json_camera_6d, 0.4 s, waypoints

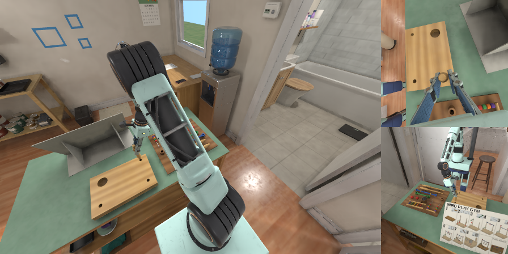R -311 130 726, -33 82 46, -60 -56 57, 22. Base. Camera 751, 0 -71 -70
{"arm": {"position": [-0.311, 0.130, 0.726], "rotation": [-0.731, 0.085, -0.677, -0.595, -0.565, 0.571], "gripper": 0.022}, "base": [0.000, 0.000, 0.000]}

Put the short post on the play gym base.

{"arm": {"position": [-0.313, 0.136, 0.732], "rotation": [-0.731, 0.085, -0.677, -0.595, -0.565, 0.572], "gripper": 0.011}, "base": [0.000, 0.000, 0.000]}
